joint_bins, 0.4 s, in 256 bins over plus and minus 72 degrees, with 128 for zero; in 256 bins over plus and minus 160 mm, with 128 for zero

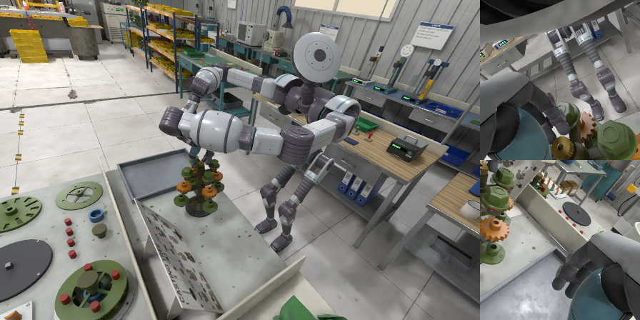R joints 123 73 -91 121 74 -59 32, 675 -300 1031, 0 0 -100, 94 34 0, 50, tips 21 23 153, 34 93 154, 9 93 154. L joints 124 16 -93 64 129 -108 -115, 750 0 1046, 0 -1 -100, 98 20 -1, 32, tips 18 -32 153, 34 -84 154, 9 -83 154. Torso joints 421. Base. Camera 1134 717 1643, -53 -63 -57, -81 58 12

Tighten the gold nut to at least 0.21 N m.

128 128 128 128 128 128 128 109 128 128 128 128 128 128 128 128 128 128 145 128 147 132 170 186 68 127 124 128 127 128 128 128 128 128 129 128 128 128
